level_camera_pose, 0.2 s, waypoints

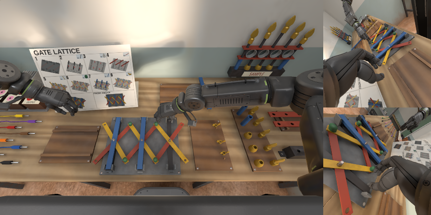R 15 534 307, 0 99 16, -100 0 -1, 28, tips 12 19 104, 20 60 105, 5 60 105, -9 35 53, -19 33 47. L -361 446 288, 0 100 0, -100 0 0, 20, tips 13 -23 104, 20 -56 105, 6 -56 105, -8 -34 56, -18 -33 50. Base. Head 0 55. Camera 596, 0 82 57, 100 0 0
R504634327500599516400500499028t500500500i500500500m500500500r500500500l500500500 L410612322500600500400500500020t500500500i500500500m500500500r500500500l500500500 B500500500 E500500

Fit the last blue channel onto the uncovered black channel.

R536634354500599516400500501029r500500502l501500501 L410612322500600500400500500019i500501500r500500499
